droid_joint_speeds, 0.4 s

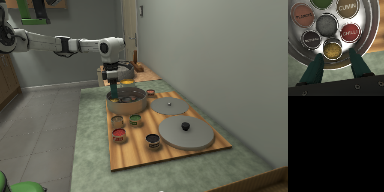R joints -73 77 91 112 -77 -94 140, 713 108 94, 1 0 -100, 3 -100 0, 56. Torso joints 385. Base. Camera 708 -684 429, 18 89 -41, 98 -20 -2

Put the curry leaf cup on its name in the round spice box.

[0.12, -0.03, -0.11, 0.37, 0.37, 0.20, -0.29, 0.31, 0.000, 0.000, 0.000, 0.000]
